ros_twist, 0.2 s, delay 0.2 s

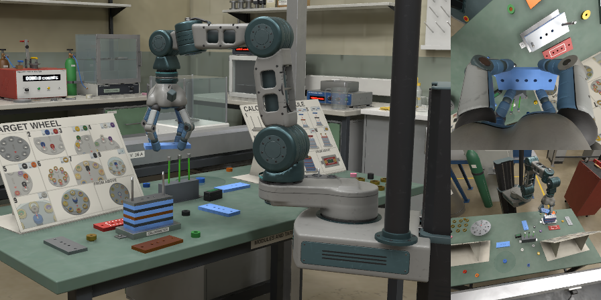R 545 -28 1077, 0 -1 -100, 97 -26 0, 70, tips 0 -44 157, 44 0 157, 0 45 157, -45 0 157. Base. Camera -112 1550 1342, 30 -94 -16, -95 -30 1

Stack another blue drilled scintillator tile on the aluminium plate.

twist: {linear: {x: 0.063, y: 0.116, z: -0.022}, angular: {x: 0.02, y: -0.02, z: 0.81}}
gripper: {position: 0.055}
thumb: {thumb_x: 0.000, thumb_y: 0.000, thumb_z: 0.000}
index: {index_x: 0.000, index_y: 0.000, index_z: 0.000}
middle: {middle_x: 0.000, middle_y: 0.000, middle_z: 0.000}
ring: {ring_x: 0.000, ring_y: 0.000, ring_z: 0.000}
cmd_vel: {linear: {x: 0.000, y: 0.000}, angular: {z: 0.00}}
